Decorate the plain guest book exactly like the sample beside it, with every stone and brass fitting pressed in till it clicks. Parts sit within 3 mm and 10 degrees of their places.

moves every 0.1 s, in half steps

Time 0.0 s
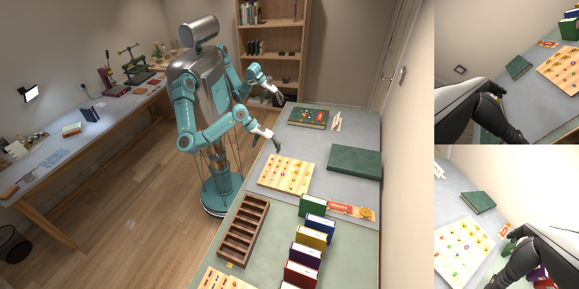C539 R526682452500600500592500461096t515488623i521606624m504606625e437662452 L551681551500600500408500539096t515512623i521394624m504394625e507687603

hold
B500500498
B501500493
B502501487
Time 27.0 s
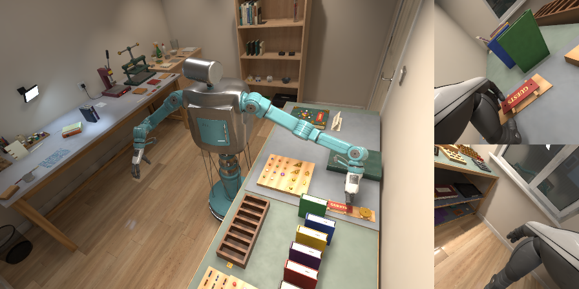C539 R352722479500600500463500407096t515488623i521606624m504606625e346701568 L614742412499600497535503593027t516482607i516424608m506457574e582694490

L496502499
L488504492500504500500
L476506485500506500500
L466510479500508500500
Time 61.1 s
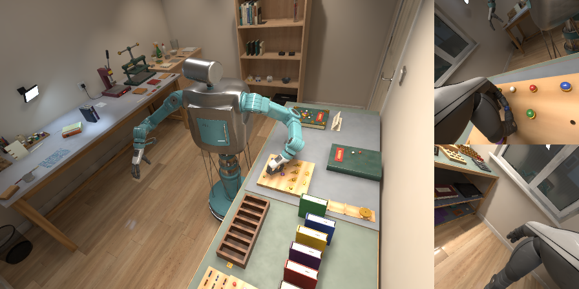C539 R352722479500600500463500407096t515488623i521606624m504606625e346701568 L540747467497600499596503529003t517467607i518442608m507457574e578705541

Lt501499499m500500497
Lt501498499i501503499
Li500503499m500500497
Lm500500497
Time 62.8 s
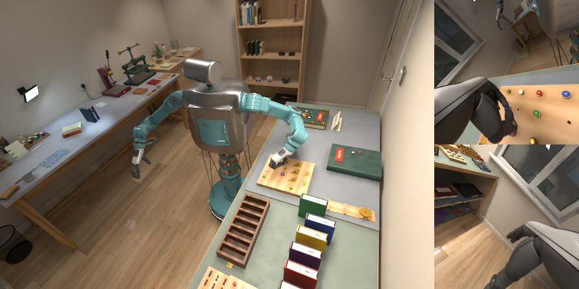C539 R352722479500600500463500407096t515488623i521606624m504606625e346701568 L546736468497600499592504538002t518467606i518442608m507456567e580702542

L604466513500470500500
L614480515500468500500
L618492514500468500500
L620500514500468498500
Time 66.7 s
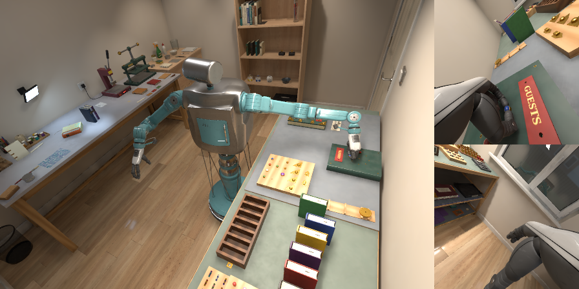C539 R352722479500600500463500407096t515488623i521606624m504606625e346701568 L647742478500600496510504599004t517468606i518442608m507456567e589691533

L500496500t500502500i500497500
L500490500t500503501i500497500
L498480500t499508501i499491500m500500503
L494472499t500505500m500500505e504488516
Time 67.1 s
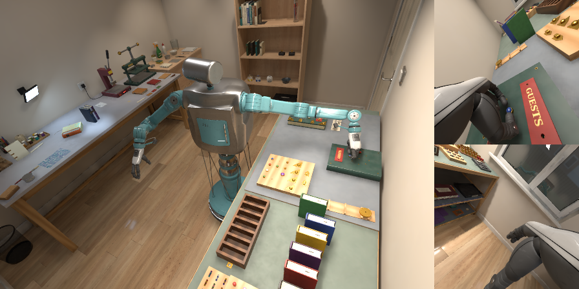C539 R352722479500600500463500407096t515488623i521606624m504606625e346701568 L647739478500600496510504599013t517473607i518435608m507457568e589690533

L475466500500508500500m500500505
L451466499500516500500m500500504
L417472496500526500500
L392480494500536500500
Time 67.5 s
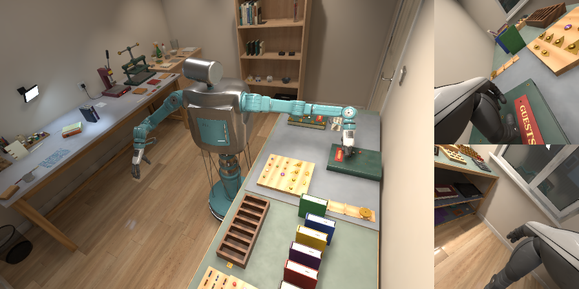C539 R352722479500600500463500407096t515488623i521606624m504606625e346701568 L634733478500600497524503597016t517475606i517431608m507457573e587691542

L378492495500540502500m500500501
L375498494500540502500
L375502494498540502500
L373500494498540502500e474514531
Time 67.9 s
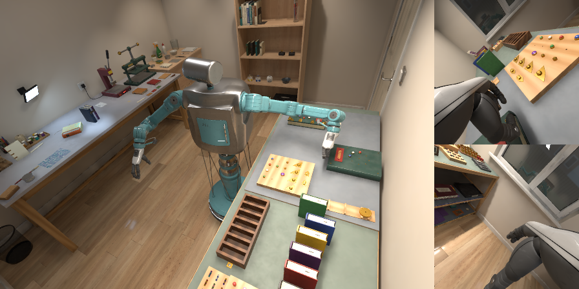C539 R352722479500600500463500407096t515488623i521606624m504606625e346701568 L608732477499600497550503586016t517475606i517431608m507457574e580696551

L373502494500540502500
L373502494500542502500
L375502492500542502500
L375500492500540502500
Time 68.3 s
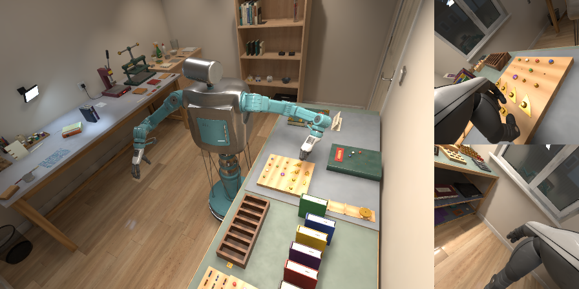C539 R352722479500600500463500407096t515488623i521606624m504606625e346701568 L581732477499600498573502568016t517475606i517431608m507457574e576698555

L375500492500540502500
L375502494498540502500
L379514493498540502500
L388526493500540502500
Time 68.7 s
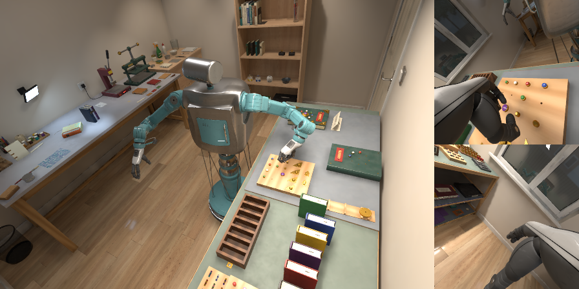C539 R352722479500600500463500407096t515488623i521606624m504606625e346701568 L555734476498600498590503544016t517475606i517431608m507457574e575701554

L421538494500540502500
L456544496500540502500
L483536498500532502500
L494520499500524502500
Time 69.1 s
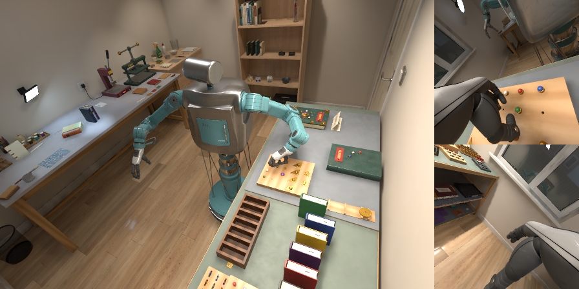C539 R352722479500600500463500407096t515488623i521606624m504606625e346701568 L547742476497600500598503520016t517475606i517431608m507457574e577703547

L500508500
L500502500500504500500
hold
hold
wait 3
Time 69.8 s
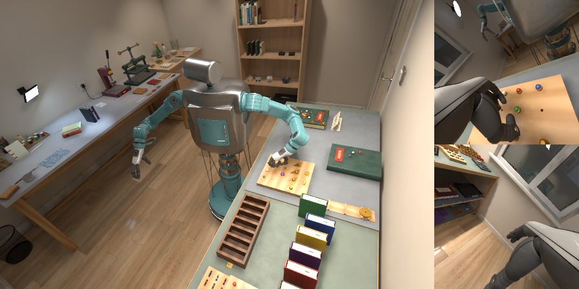C539 R352722479500600500463500407096t515488623i521606624m504606625e346701568 L546742476497600500599503517016t517475606i517431608m507457574e578703546

L498512511t500495500i500506500
L498522519
L497526515i501506500
L499526506t500498500i501506500
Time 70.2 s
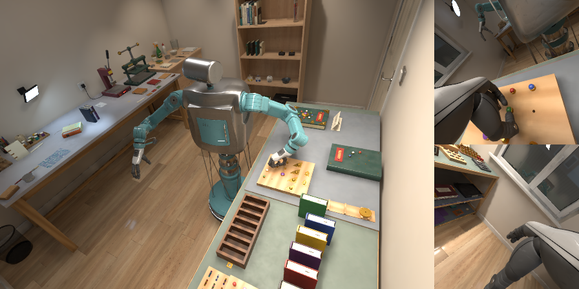C539 R352722479500600500463500407096t515488623i521606624m504606625e346701568 L546747478497600500599503517008t517470606i518438608m507457574e576703549

L500516500i501506500
Lt500498500i500506500
Lt500497500i500501500
Lt500496500
Lt500500499i500502499
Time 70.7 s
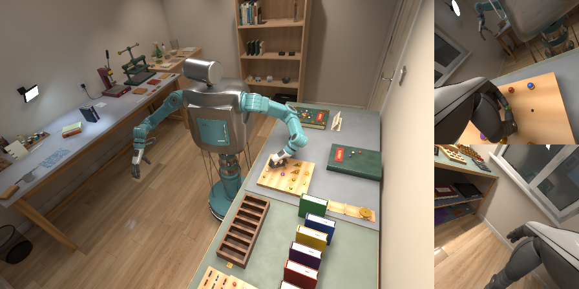C539 R352722479500600500463500407096t515488623i521606624m504606625e346701568 L546747478496600500598504517003t517467606i518441608m507457574e576703549

Lt500500499i500504499m500500497
hold
Li501504499m500500497
Lt501498500m500500497
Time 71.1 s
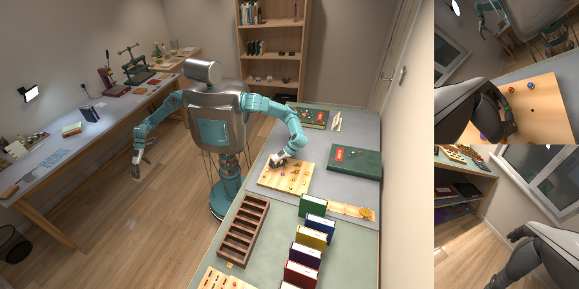C539 R352722479500600500463500407096t515488623i521606624m504606625e346701568 L546748478496600500598504517003t517468606i518443608m507457571e576704549

Lm500500497
Lm500500497
hold
hold
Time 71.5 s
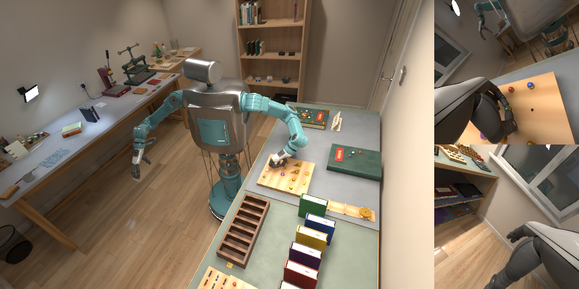C539 R352722479500600500463500407096t515488623i521606624m504606625e346701568 L546747478497600500598504517002t518467606i519443608m507457568e576703549

L500500502
L500498500
L500494500
L500488500t500500499m500499500
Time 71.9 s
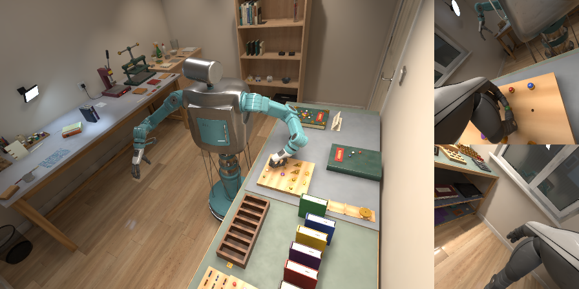C539 R352722479500600500463500407096t515488623i521606624m504606625e346701568 L546747478497600500599503517003t518467607i519443608m507457567e576703549

L500478500
L502470500500498500500
L510462500500488500500
L524454499500476500500
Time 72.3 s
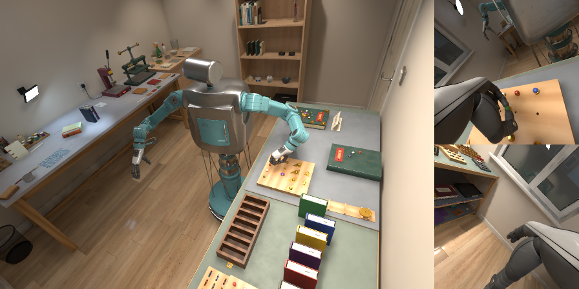C539 R352722479500600500463500407096t515488623i521606624m504606625e346701568 L548740478497600499597503523003t518468606i519443608m507456567e577702549

L561452498500460500500
L598456496500446500500
L620472495500440500500
L626490496500440500500
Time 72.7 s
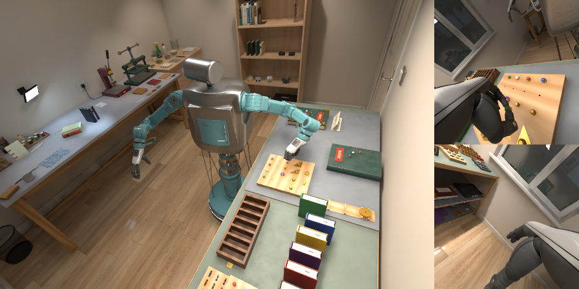C539 R352722479500600500463500407096t515488623i521606624m504606625e346701568 L568732477497600498582504557003t518468606i519443608m507456567e575699555

L628498495500442500500
L628500495500440498500
L628502493500440498500
L628502493500440498500t499498499
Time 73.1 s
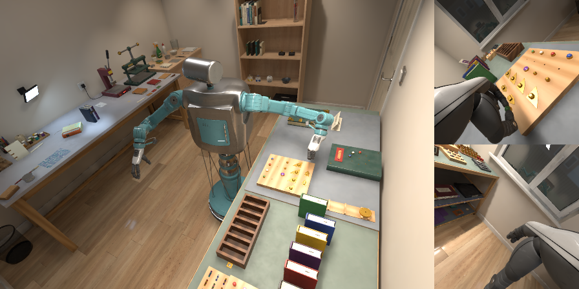C539 R352722479500600500463500407096t515488623i521606624m504606625e346701568 L595732475497600497550504586003t518468606i519443608m507456567e576698555

L630502493500440498500
L630502493502440498500t500498499
L628502493502440498500m500500499
L628502493502440498500
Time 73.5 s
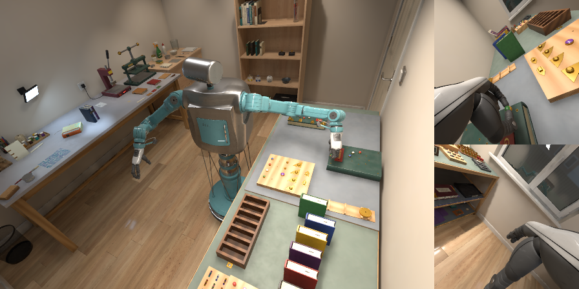C539 R352722479500600500463500407096t515488623i521606624m504606625e346701568 L622732474498600497509503600003t518467606i519443608m507456567e580697550

L628502493500440498500
L623504492499440496500
L597512494501440496500
L567518495502442498500
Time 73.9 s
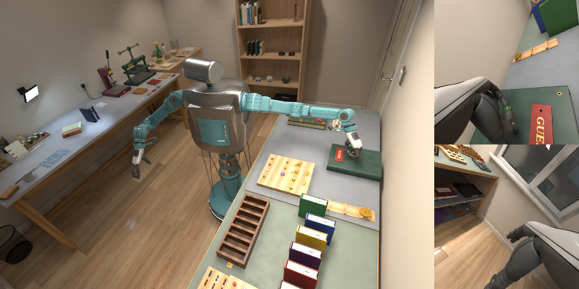C539 R352722479500600500463500407096t515488623i521606624m504606625e346701568 L645733472500600497466503594003t518467606i519443608m507456567e585694543

L536520496502452498500
L516516496501466496500
L503508497500482498500t500500499
Lm500500501
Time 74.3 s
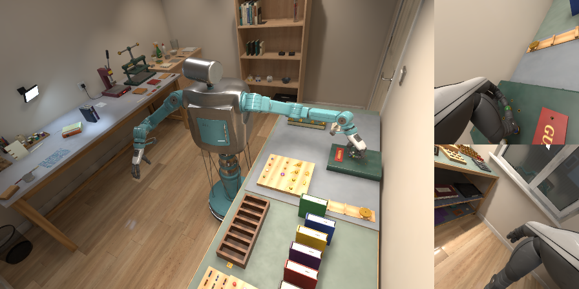C539 R352722479500600500463500407096t515488623i521606624m504606625e346701568 L648736472501600497447504585003t518467606i519443608m507456567e584696542

hold
L500502500500500498500
hold
L500500500
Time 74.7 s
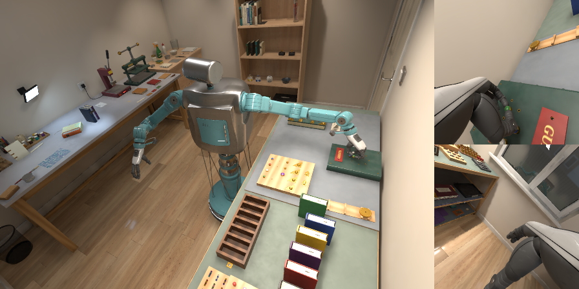C539 R352722479500600500463500407096t515488623i521606624m504606625e346701568 L648736472502600496447504585003t518467606i519443608m507456567e584696543

hold
hold
L492512494
L487522489e498504500
L490524490
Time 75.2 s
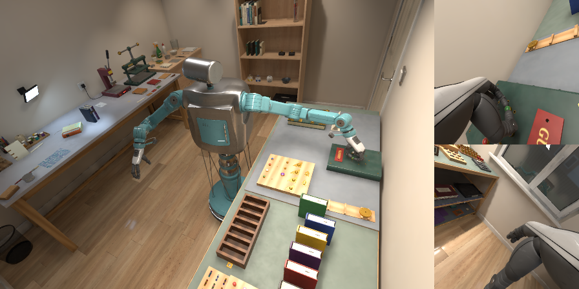C539 R352722479500600500463500407096t515488623i521606624m504606625e346701568 L647739470502600497447504585003t518467606i519443608m507456567e583697543

L495518497
L498514500
L500510502
L500506500
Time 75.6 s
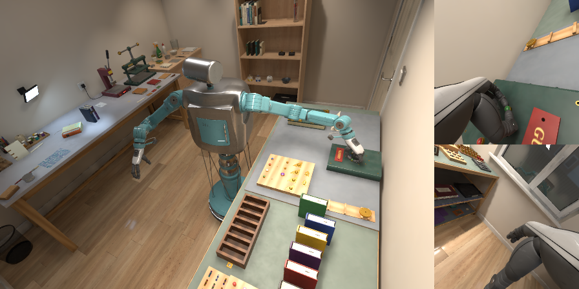C539 R352722479500600500463500407096t515488623i521606624m504606625e346701568 L646741470502600496447504585003t518467606i519443608m507456567e583698542

L500504500
hold
hold
hold
Li500501500
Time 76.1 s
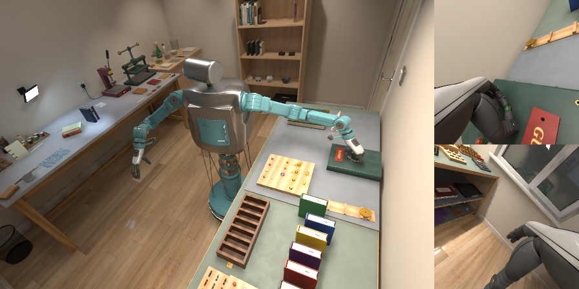C539 R352722479500600500463500407096t515488623i521606624m504606625e346701568 L646742470502600496447504585003t518467606i519443608m507456567e583698542

L500502500i500501500
Lt500501500i500499500
L500498500t500502500i500498499
L500494500t500503501i500497500
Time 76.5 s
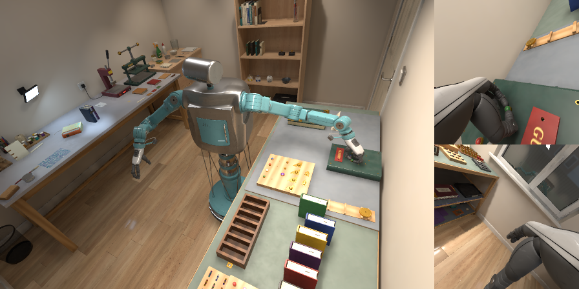C539 R352722479500600500463500407096t515488623i521606624m504606625e346701568 L646742470502600496447504585005t518468606i519442608m507456567e583698542

L500490500t500504500i500497500
L500480500t499508500i499490500m500500503
L494472501502502500500t499505500m500501505
L473466500502512500500t499502500m500501505
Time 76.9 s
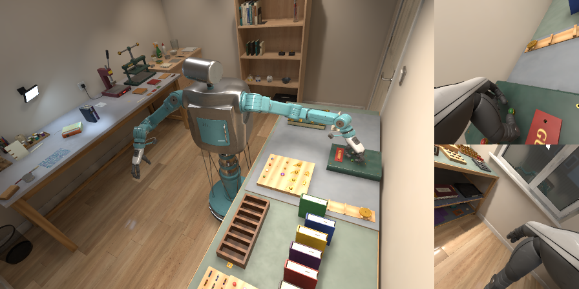C539 R352722479500600500463500407096t515488623i521606624m504606625e346701568 L646738470502600497447504585016t517476606i518433608m507456570e583696543

L449468499500526500500i499498500
L416474499500542502500m499500502
L388482497500554502500
L374492498500560502500
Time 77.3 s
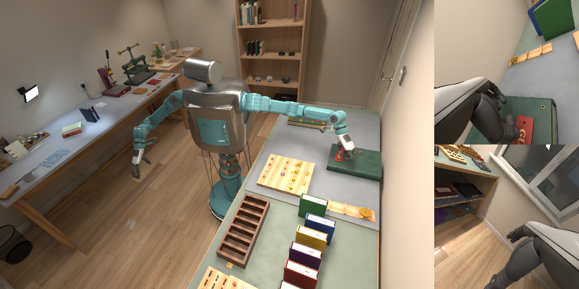C539 R352722479500600500463500407096t515488623i521606624m504606625e346701568 L630732470502600497472504596016t517475606i517431608m506457574e580696550

L372498498500562502500
L372500496500562502500
L372500496500562502500
L370502497500562502500
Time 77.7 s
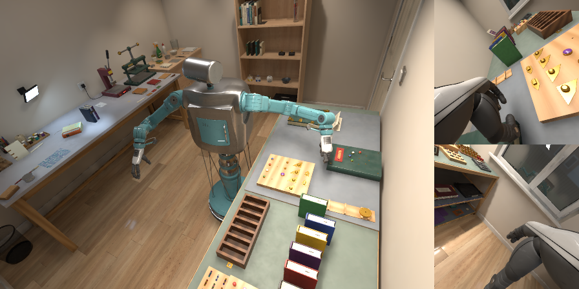C539 R352722479500600500463500407096t515488623i521606624m504606625e346701568 L603732470501600497516503599016t517475606i517431608m506457574e576697556

L370502497500562502500
L370502497501562504500e490524492
L372502496501562504500e492530481
L372500495500562502500e501520477
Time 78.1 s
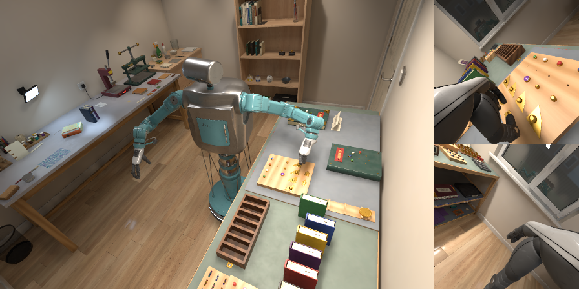C539 R352722479500600500463500407096t515488623i521606624m504606625e346701568 L576732470499600497557503582016t517475606i517431608m506457574e574701555

L372500495500562502500
L370500497500562502500
L372502496500562502500
L374512496500562502500
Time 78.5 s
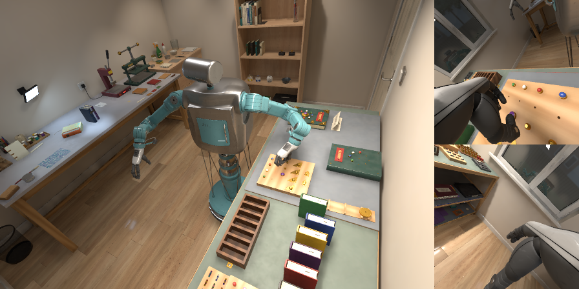C539 R352722479500600500463500407096t515488623i521606624m504606625e346701568 L549732470498600498587503549016t517475606i517431608m506457574e577702548

L384526496500562502500
L417538496500560502500
L454544498500558502500
L481536498500548502500
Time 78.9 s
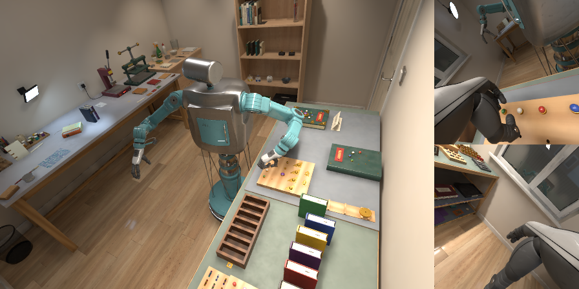C539 R352722479500600500463500407096t515488623i521606624m504606625e346701568 L531739470497600500600503507016t517475606i517431608m506457574e582703533

L496522499498536500500
L500508498498520500500
L500502500
hold
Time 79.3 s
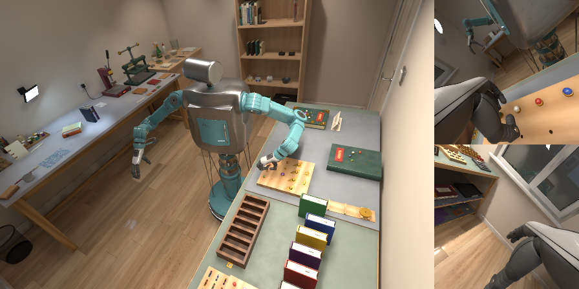C539 R352722479500600500463500407096t515488623i521606624m504606625e346701568 L530742470497600500599503490016t517475606i517431608m506457574e584702528

hold
hold
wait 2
L500512508t501495500i501505500
L500522516
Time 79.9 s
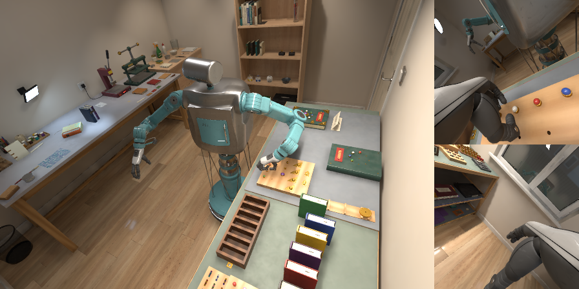C539 R352722479500600500463500407096t515488623i521606624m504606625e346701568 L530744471497600500599503491013t517473606i518433608m506457574e583702529

L499526515i500505500
L499524506t500498500i500505500
L500516502i501505500
L500506500t500498500i501506500
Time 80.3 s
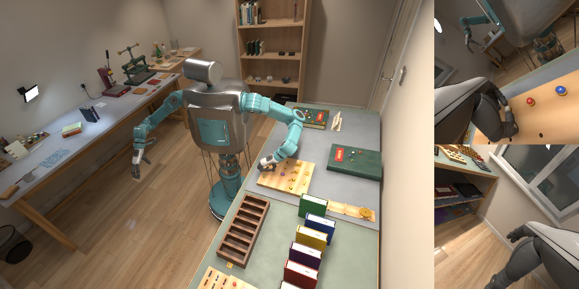C539 R352722479500600500463500407096t515488623i521606624m504606625e346701568 L530747472496600500599504491007t518470606i518438608m506457574e582703532

Lt500497500
Lt500496500i500506500
L504504501t500502500i501506499
Li501506499
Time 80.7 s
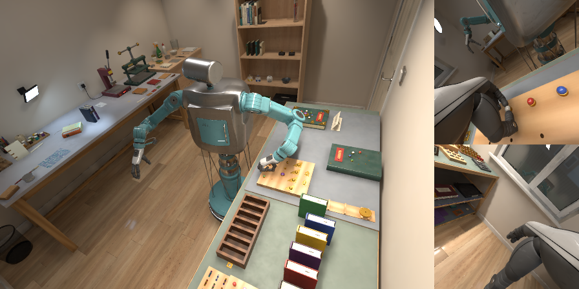C539 R352722479500600500463500407096t515488623i521606624m504606625e346701568 L529747472496600500599504491005t518469607i518441609m506457574e582703531

Li501506499
Li501506499
Li501506499
Li501506499
